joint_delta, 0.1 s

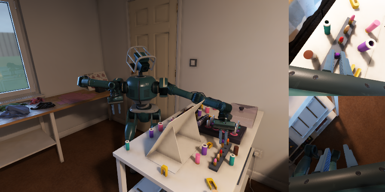R joints 117 48 -101 127 -80 80 54, 376 -141 131, 19 8 -98, 41 -91 0, 33. L joints 71 58 -52 45 90 -66 141, 629 554 70, 61 -17 -78, -30 -95 -3, 14. Torso joints 249. Base. Camera 1459 228 603, -95 -13 -30, -13 99 -3

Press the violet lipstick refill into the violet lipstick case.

R499500499501498499501500 L476599488643552485540494 T501 B500500500
